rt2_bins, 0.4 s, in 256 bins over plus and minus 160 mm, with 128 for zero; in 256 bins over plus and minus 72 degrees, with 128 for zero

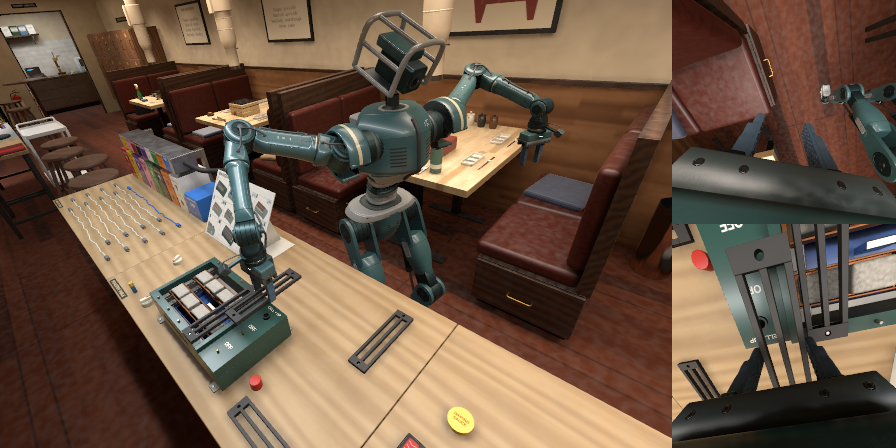R 170 -598 146, 0 1 -100, -96 -27 0, 58. L 222 536 239, -1 1 -100, -26 -97 0, 52. Base. Camera 914 -737 814, -74 40 -54, 52 85 -9

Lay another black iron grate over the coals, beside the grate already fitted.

0 73 59 129 127 128 127 142 128 128 128 128 128 128 134 128 128 128
